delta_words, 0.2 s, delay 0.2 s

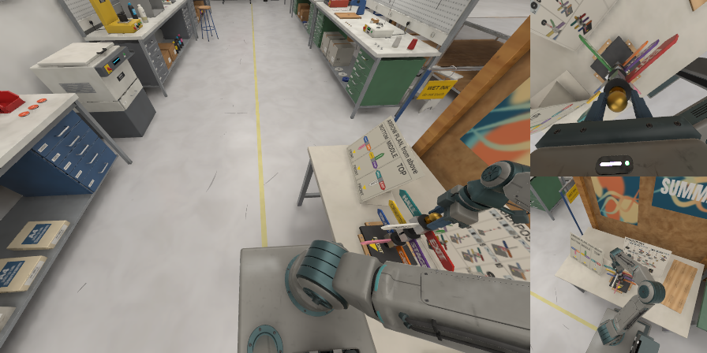R 547 542 237, -2 100 1, -56 0 -83, 45. Base. Camera 835, 0 80 61, 100 0 0

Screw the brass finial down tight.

R away 1 ccw 2 close 16 B500500500
